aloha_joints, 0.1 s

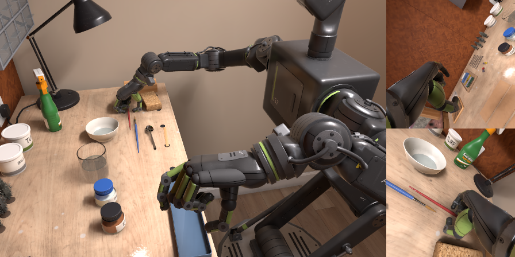R joints 43 58 -37 96 54 -67 25, 550 -362 -4, 1 1 -100, 100 2 1, 13, tips 17 27 106, 18 66 107, 6 43 74, -10 40 66, -22 39 59. L joints 108 91 -77 117 77 -58 1, 467 417 272, 51 23 -83, -83 40 -39, 39, tips 15 -10 115, 15 -84 117, 6 -44 74, -10 -41 66, -21 -39 59. Torso joints 376. Camera 521 726 651, -17 -81 -57, -98 21 0
[1.882, 1.595, -1.347, 2.046, 1.348, -1.013, 0.021, 0.41, 0.015, -0.010, 0.115, 0.015, -0.084, 0.117, 0.006, -0.044, 0.074, -0.010, -0.041, 0.066, -0.021, -0.039, 0.059, 0.755, 1.018, -0.647, 1.673, 0.934, -1.178, 0.435, 0.13, 0.017, 0.027, 0.106, 0.018, 0.066, 0.107, 0.006, 0.043, 0.074, -0.010, 0.040, 0.066, -0.022, 0.039, 0.059, 0.376]

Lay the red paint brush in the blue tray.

[1.882, 1.594, -1.347, 2.046, 1.347, -1.013, 0.021, 0.41, 0.015, -0.009, 0.115, 0.015, -0.085, 0.117, 0.007, -0.043, 0.075, -0.010, -0.040, 0.065, -0.021, -0.039, 0.059, 0.749, 1.015, -0.649, 1.666, 0.931, -1.169, 0.432, 0.13, 0.017, 0.027, 0.106, 0.017, 0.066, 0.107, 0.006, 0.043, 0.074, -0.010, 0.040, 0.066, -0.021, 0.039, 0.059, 0.376]
